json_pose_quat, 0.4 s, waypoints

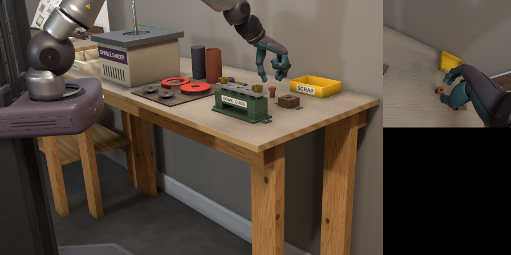R 645 211 64, 0 0 -100, 96 29 0, 30, tips 15 24 124, 23 69 125, 6 69 125, -10 40 66, -21 39 59. Base. Camera 411 -1158 421, -1 94 -34, 100 -1 -6
{"arm": {"position": [0.645, 0.211, 0.064], "rotation": [0.000, 0.594, 0.804, -0.001], "gripper": 0.030, "thumb": [0.015, 0.024, 0.124], "index": [0.023, 0.069, 0.125], "middle": [0.006, 0.069, 0.125], "ring": [-0.010, 0.040, 0.066], "little": [-0.021, 0.039, 0.059]}, "base": [0.000, 0.000, 0.000]}

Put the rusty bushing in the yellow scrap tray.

{"arm": {"position": [0.645, 0.209, 0.042], "gripper": 0.028, "thumb": [0.015, 0.027, 0.124], "index": [0.023, 0.067, 0.125], "middle": [0.006, 0.067, 0.125], "ring": [-0.010, 0.041, 0.066]}, "base": [0.000, 0.000, 0.001]}
